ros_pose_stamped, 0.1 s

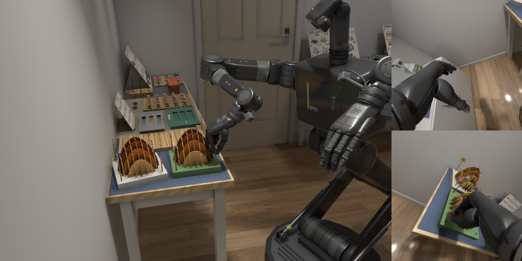R 479 -144 86, 12 -5 -99, 89 -44 13, 0, tips 15 39 125, 17 52 126, 7 43 72, -10 41 64, -21 39 58. L 384 302 230, 0 0 -100, -100 0 0, 96, tips 15 12 123, 21 -106 124, 4 -106 125, -13 -107 122, -28 -104 102. Base. Camera 1027 755 629, -43 -81 -40, -87 49 -5
right_pose: {position: {x: 0.4787, y: -0.1436, z: 0.0859}, orientation: {x: 0.846, y: 0.529, z: 0.038, w: 0.053}}
right_gripper: {position: 0.0000}
right_thumb: {thumb_x: 0.0154, thumb_y: 0.0388, thumb_z: 0.1245}
right_index: {index_x: 0.0167, index_y: 0.0521, index_z: 0.1258}
right_middle: {middle_x: 0.0065, middle_y: 0.0435, middle_z: 0.0723}
right_ring: {ring_x: -0.0100, ring_y: 0.0407, ring_z: 0.0640}
right_little: {little_x: -0.0214, little_y: 0.0394, little_z: 0.0583}
left_pose: {position: {x: 0.3841, y: 0.3017, z: 0.2300}, orientation: {x: 0.707, y: -0.707, z: -0.001, w: 0.001}}
left_gripper: {position: 0.0960}
left_thumb: {thumb_x: 0.0151, thumb_y: 0.0120, thumb_z: 0.1231}
left_index: {index_x: 0.0211, index_y: -0.1057, index_z: 0.1242}
left_middle: {middle_x: 0.0040, middle_y: -0.1062, middle_z: 0.1253}
left_ring: {ring_x: -0.0125, ring_y: -0.1069, ring_z: 0.1216}
left_little: {little_x: -0.0281, little_y: -0.1044, little_z: 0.1022}
base: {forward: 0.0000, left: 0.0000, turn_left: 0.000}

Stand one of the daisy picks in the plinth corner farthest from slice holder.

right_pose: {position: {x: 0.4794, y: -0.1433, z: 0.0844}, orientation: {x: 0.847, y: 0.528, z: 0.038, w: 0.053}}
right_thumb: {thumb_x: 0.0160, thumb_y: 0.0408, thumb_z: 0.1240}
right_index: {index_x: 0.0170, index_y: 0.0510, index_z: 0.1254}
right_middle: {middle_x: 0.0062, middle_y: 0.0435, middle_z: 0.0729}
right_ring: {ring_x: -0.0100, ring_y: 0.0408, ring_z: 0.0638}
right_little: {little_x: -0.0206, little_y: 0.0394, little_z: 0.0586}
left_pose: {position: {x: 0.3841, y: 0.3018, z: 0.2299}, orientation: {x: 0.707, y: -0.707, z: 0.000, w: 0.000}}
